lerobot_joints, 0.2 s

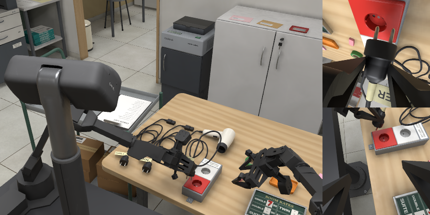R joints 26 -18 125 40 54 100, 307 -230 216, 10 63 -77, 99 -7 8, 66. L joints 69 29 87 -53 38 90, 360 -37 124, 66 -34 -68, 31 94 -16, 28. Camera -543 -362 1007, 75 38 -54, 46 -89 2
{"right_j1.pos": 26.5, "right_j2.pos": -17.5, "right_j3.pos": 125.2, "right_j4.pos": 39.7, "right_j5.pos": 53.9, "right_j6.pos": 99.9, "right_grip.pos": 100, "left_j1.pos": 69.2, "left_j2.pos": 29.3, "left_j3.pos": 86.6, "left_j4.pos": -53.1, "left_j5.pos": 38.1, "left_j6.pos": 90.3, "left_grip.pos": 43}

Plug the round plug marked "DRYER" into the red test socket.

{"right_j1.pos": 26.5, "right_j2.pos": -17.5, "right_j3.pos": 125.2, "right_j4.pos": 39.7, "right_j5.pos": 53.9, "right_j6.pos": 99.9, "right_grip.pos": 100, "left_j1.pos": 71.4, "left_j2.pos": 30.8, "left_j3.pos": 87.5, "left_j4.pos": -65.2, "left_j5.pos": 39.0, "left_j6.pos": 98.1, "left_grip.pos": 27}
